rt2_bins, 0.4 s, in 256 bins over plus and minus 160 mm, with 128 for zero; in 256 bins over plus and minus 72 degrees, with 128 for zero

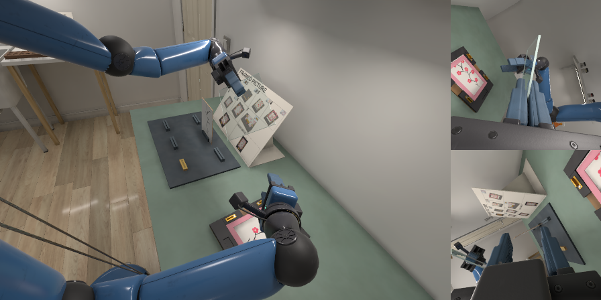R 538 -244 222, 68 61 -40, -39 -16 -91, 44. L 640 -13 367, -32 -92 -22, -59 1 81, 6. Base. Camera 215 -399 624, 54 54 -65, 74 -67 5

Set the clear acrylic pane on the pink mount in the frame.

0 126 123 163 129 106 148 136 112 87 146 117 142 131 254 128 128 128
